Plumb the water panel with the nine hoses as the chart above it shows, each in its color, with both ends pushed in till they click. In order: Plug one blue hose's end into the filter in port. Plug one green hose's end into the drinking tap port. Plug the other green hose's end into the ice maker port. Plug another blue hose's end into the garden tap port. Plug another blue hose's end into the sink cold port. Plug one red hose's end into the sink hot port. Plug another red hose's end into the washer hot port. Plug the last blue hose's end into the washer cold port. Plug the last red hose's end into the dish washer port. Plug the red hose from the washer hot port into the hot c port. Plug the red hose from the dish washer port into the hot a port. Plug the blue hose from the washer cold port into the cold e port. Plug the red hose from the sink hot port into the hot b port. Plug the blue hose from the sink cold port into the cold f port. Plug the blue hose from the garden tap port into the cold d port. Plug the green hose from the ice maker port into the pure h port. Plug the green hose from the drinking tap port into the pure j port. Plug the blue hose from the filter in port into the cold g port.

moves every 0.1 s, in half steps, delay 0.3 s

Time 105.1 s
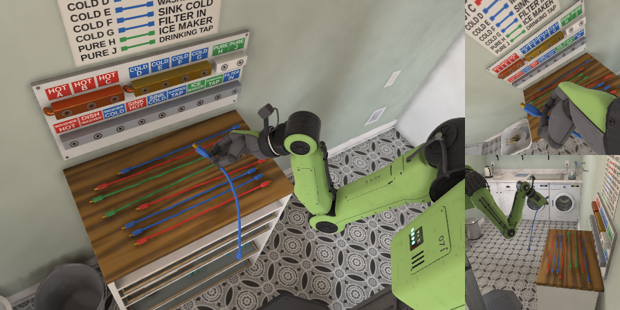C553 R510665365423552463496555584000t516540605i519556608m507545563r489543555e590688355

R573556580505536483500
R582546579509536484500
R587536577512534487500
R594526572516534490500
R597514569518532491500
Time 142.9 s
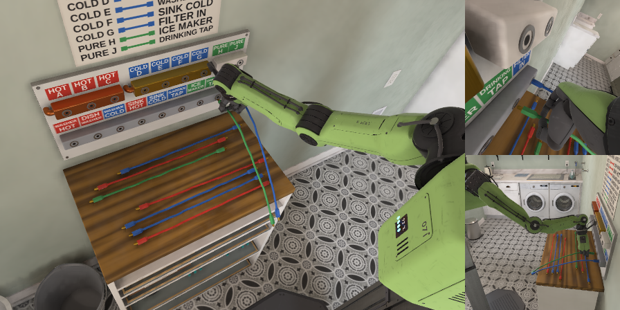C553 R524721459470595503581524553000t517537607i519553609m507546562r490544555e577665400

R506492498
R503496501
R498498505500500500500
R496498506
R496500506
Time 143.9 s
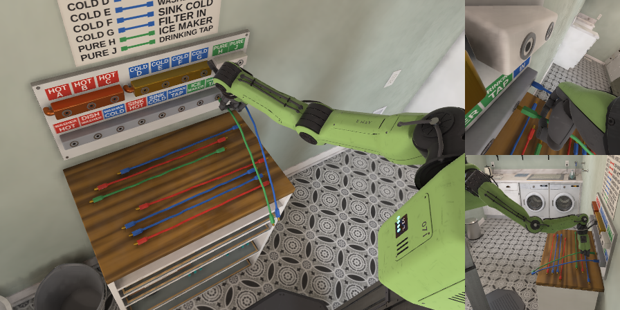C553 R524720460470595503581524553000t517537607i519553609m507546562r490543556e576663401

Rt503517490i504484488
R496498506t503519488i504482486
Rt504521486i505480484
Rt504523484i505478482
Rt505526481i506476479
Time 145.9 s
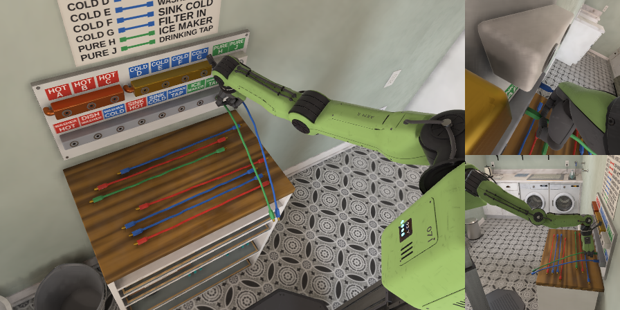C553 R520720464466594499581529552000t516537607i519553609m507544564r490542557e569655403

R490494519503500501500r500499503
R499498503506500498500m500500503r500500502
R506502494504498494500i501495496r500500502
R506500494t502500499i500501498m500500502r500500502
R502498495499500498500t502495500i499508498m500500502r500499504
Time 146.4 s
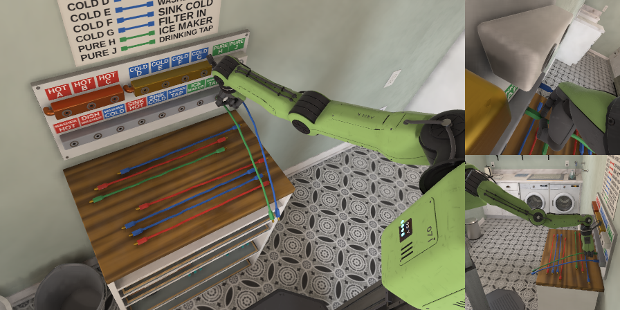C553 R520720464466594501581528552000t515537607i519553610m507543569r490541561e572658402

Rt502493502i499510499m500500502
Rt501494501i499509500m500500502
Rt500497499m499500502
Rt500499499
Rm500500501
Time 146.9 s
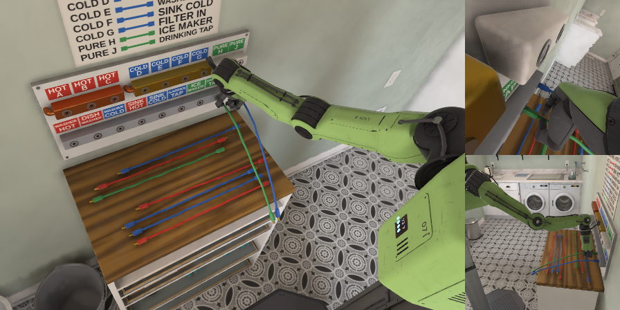C553 R521720463468595502581526552006t517531607i518562608m507543572r490540566e573660402

R502494499
R506484498501500497500
R510472498503500497500
R513462500502502495500
R515458499502502495500
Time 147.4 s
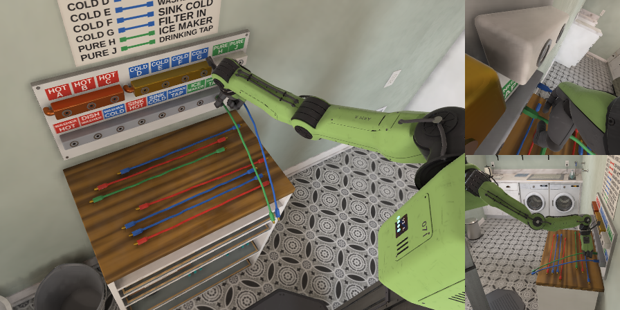C553 R522719463469595502581526552009t517530607i518564608m506543574r490540566e574660402

R515458499502500495500
R512468498
hold
R502498499500500500500
hold
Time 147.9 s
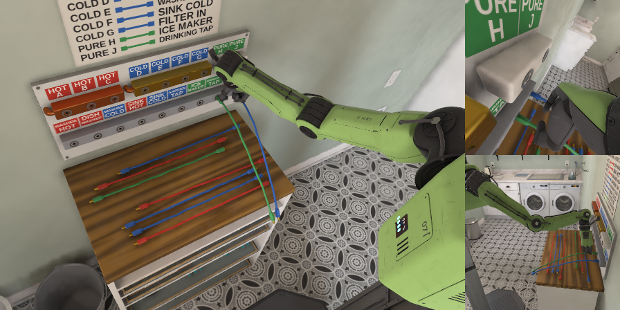C553 R525709463472596504582521553009t517530607i518564608m506543574r490540566e578661404

hold
R485496471500486500500
R470496441497468499500
R453518430496450501500
R438540433495438504500
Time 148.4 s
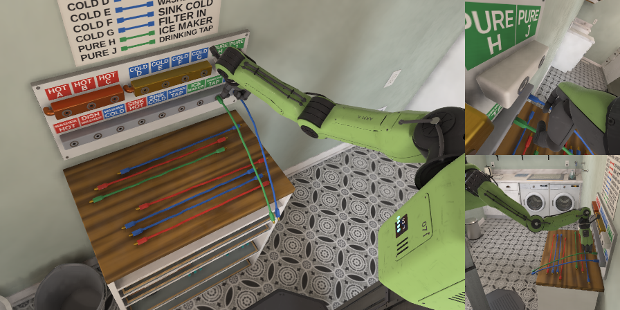C553 R524708461472596504580521556009t517530607i518564608m506543574r490540566e579662403

R431552431496432506500
R430552430498432507500
R432550424501432508500
R433546420503434509500
R440540422506440511500
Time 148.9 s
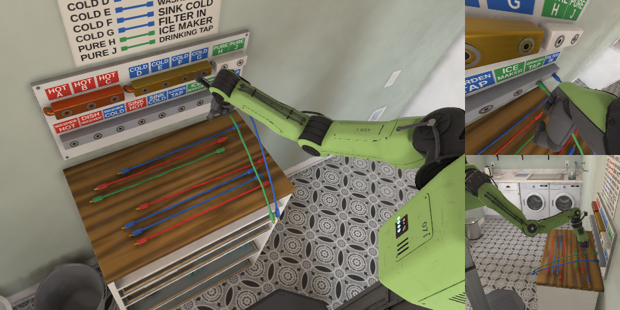C553 R509718442473595486539524589009t517530607i518564608m506543574r490540566e580672393

R450532431508448510500
R470520458505468507500
R488508485
hold
hold
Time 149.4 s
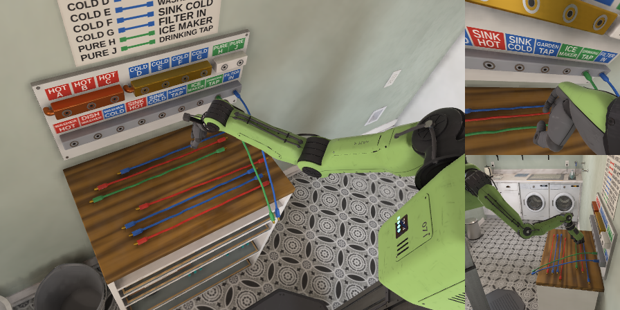C553 R496727424476594477490521597009t517529607i518564608m506543574r490540566e580678384

B500500501
B501500510
B502500526
R497500499 B503500543
R495500498 B504500556
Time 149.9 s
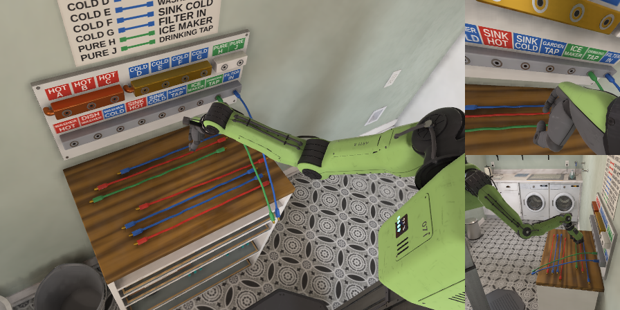C553 R494727423476594477489521597009t517530607i518564608m506543574r490540566e579678383

B505500564
B505500566
B505500561
B504500550
B503500535
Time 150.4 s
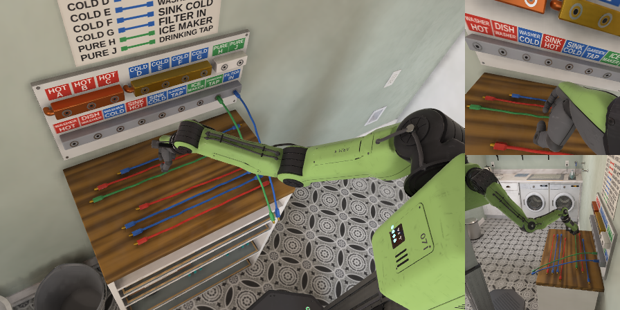C553 R470727395481594472470521593009t517530607i518564608m506543574r490540566e561678373

R503500501 B502500517
R503500503 B507500502
B520500493
B536500489
B548499488
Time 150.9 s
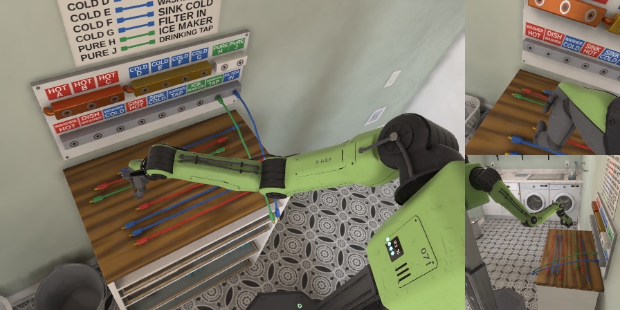C553 R459727379484594471460521589009t517529607i518564608m506543574r490540566e551678367

B552499487
B550500489
B540500491
B526500492
hold
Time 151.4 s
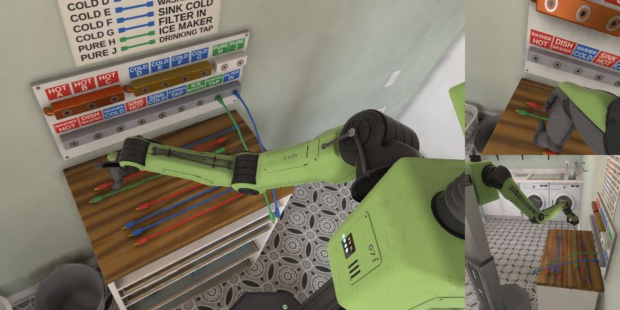C553 R437728384483594471464521591009t517530607i518564608m506543574r490540566e531678368

hold
hold
hold
hold
R493528505506486504500t500502500i500498500
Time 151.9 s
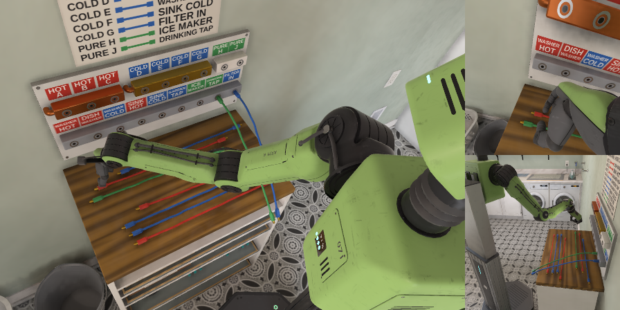C553 R433727386482594471465521591009t517529607i518564608m506543574r490540566e525678369

R495552508512472510500t500502499i500498499
R502562510516464514500t501505498i501495498m500500498r500501498
R502560510518464515500t500501499i500498499m499500500r500501500
R502564510516468515500t500503499i500496499m500500499r500500498
R499566509513474512500t500498501i500502501m500500502r500499501
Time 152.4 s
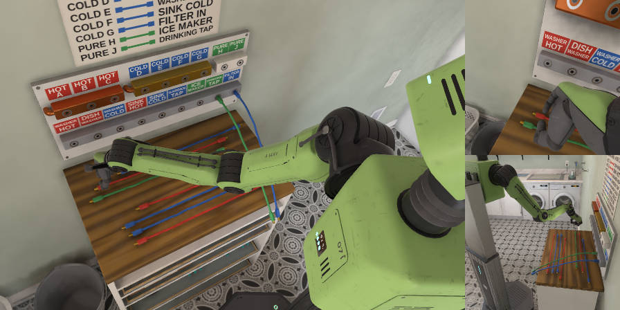C553 R432736387481595475449512585006t518532606i518562607m507543573r490540565e528680369

R502564506507484508500
R503556501501492504500t500498501
R503534501
R500510500
hold
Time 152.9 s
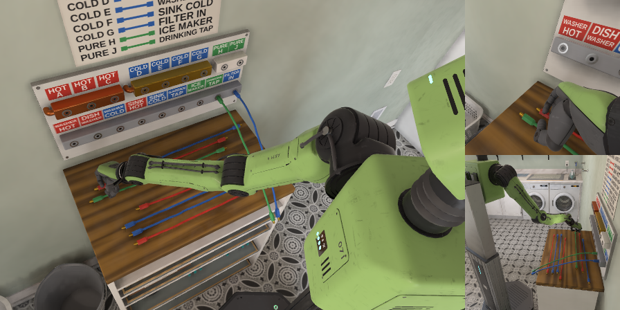C553 R433753389477595480433499574006t518532606i518562607m506543574r490540566e528680367

hold
R500512500
R496524499
R495530498498498501500
R497526499
R500520500
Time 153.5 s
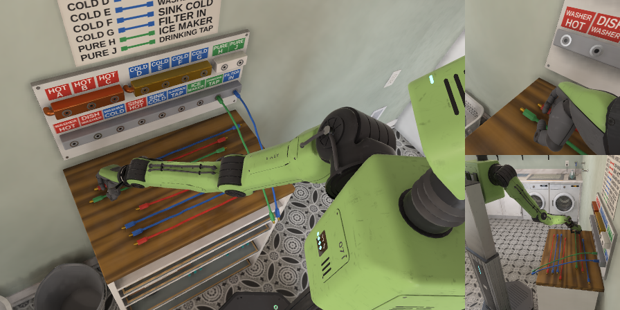C553 R433756389477595480433500574006t518532606i518563607m506543575r490540566e525679366

R504520501i499502502
R498512501t500505500i500496501
hold
Ri500495500
Ri500495500
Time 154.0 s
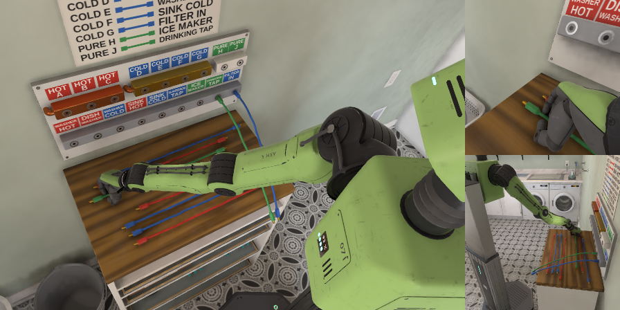C553 R432761389477595479432500573006t518532606i518562608m506543575r490540566e519676365

Ri500495500
Rt500501500i501495500
Rt500503500i501495500
Ri501495499
Rt500504498i501495497m500500499
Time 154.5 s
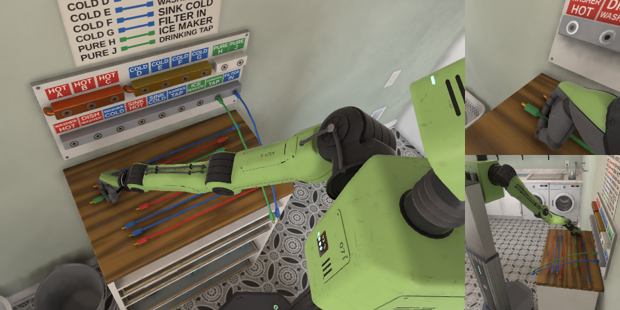C553 R432761389477595479432500573000t518536606i519556608m506543575r490540566e519676365

Rt501514492i502486491m500500497r500501498
Rt503522485i505479483r500500497
Rt503524483i505477482m500500497r500500497
R502500499m500500497r500500497
R502492499m500500497r500500497
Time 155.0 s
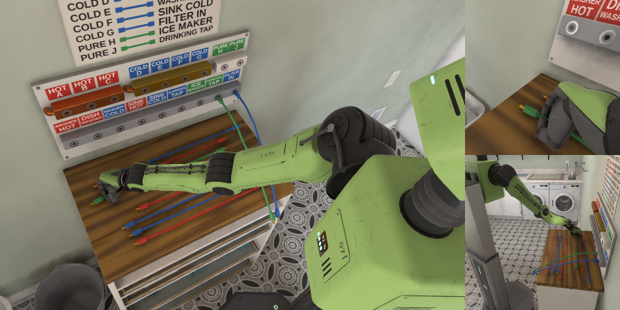C553 R432761389477595479432500573000t518537606i520554608m506543573r490540565e519676365

R502480499m500500497r500500497
R500468500t503523485i505479484m500500497r500501497
R500462500502500499500t502519488i504482487m500500497r500501497
R500458500502500499500t502515491i503485490m500500497r500501497
R501466497t501512493i502487492m500500497
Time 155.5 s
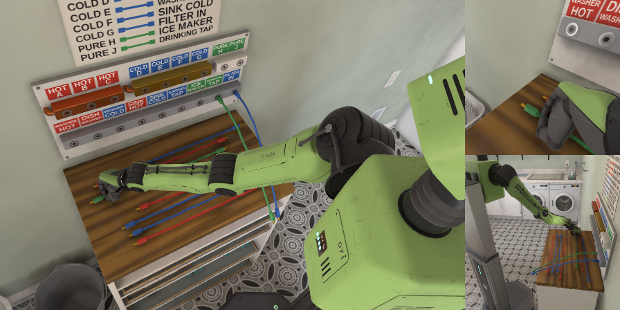C553 R432758389477595479432500573000t518538606i519553608m506543568r490540560e524678366

R501482497m500500497r500501498
R499496498500500500500i502487492m500501498
Rr500502499
Rm500502499
Rm500501500
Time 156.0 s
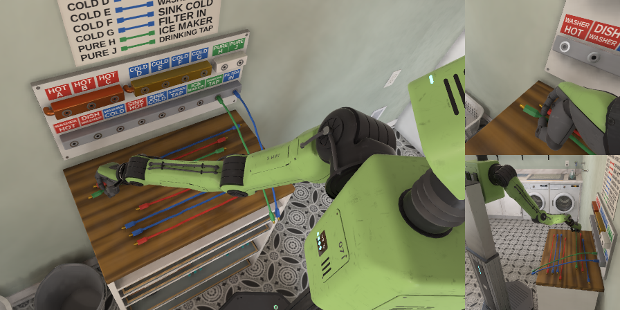C553 R432751389477596481432499574000t518537606i520554608m507543563r490542556e529681367

hold
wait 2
R499460504495510510500
R502420510492518518500
R508394510490520520500
R511382502488520521500t501515491i503485490
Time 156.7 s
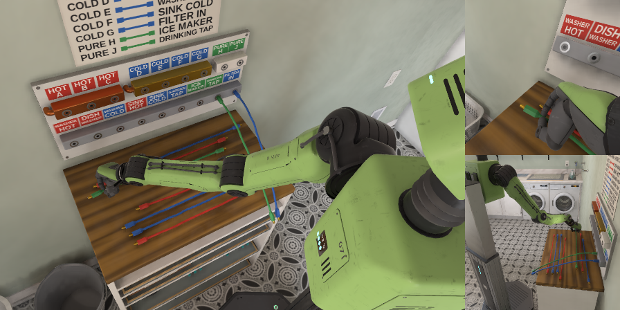C553 R431748389474595480434498576000t518537606i519554608m507545563r490544555e530681368

R513376495488520521500t502518489i504483488
R516378490489518517500t502520487i504481486
R521378493491518512500t503522485i505479484
R523378500495520508500t503524483i505478482
R523378511497522503500t504525482i506477481
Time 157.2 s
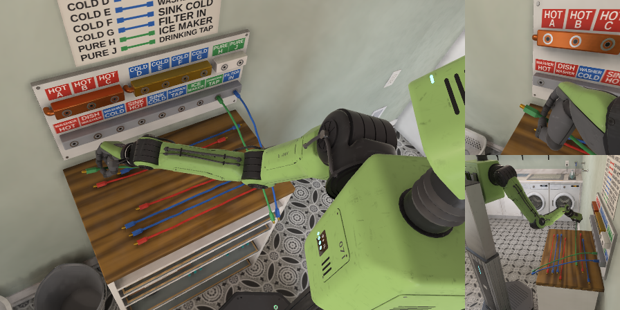C553 R434716390453586478450495587000t518537606i519553608m507545563r490544555e543683377

R517378517498524501500
R512386521499524498500
R506398521499522498500
R505416519499516498500
R504434518499514498500
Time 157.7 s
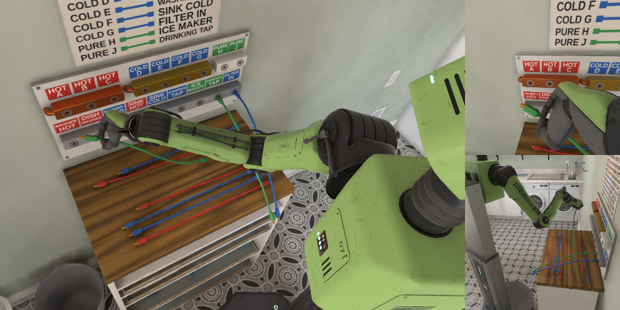C553 R439684393446583486469496595000t518538606i519553608m507545563r490544555e540677385

R505446515499510498500
R505454513500508500500
R506458511500508500500t503523484i505478483
R506458511499510498500t503519487i505481486m500500499
R508458510497510499500t502515491i503485490m500501498r499501499
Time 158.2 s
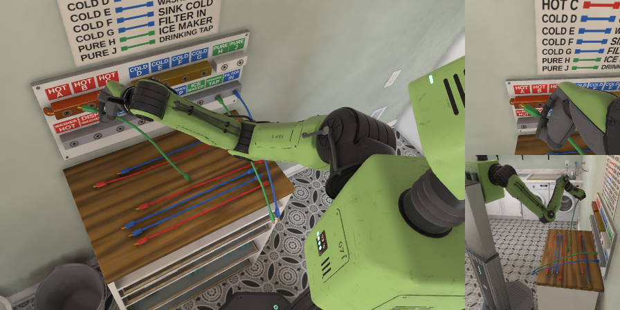C553 R440667398445583493481496598000t518538606i519553608m507545563r490544555e531671388

R509456512498510501500t502512493i503487492
R514444514497512499500m500500501
R517436517497514497500t502514492i503486491r500499501
R512456510497510499500t502517490i504484489
R504484505t502519488i504482487
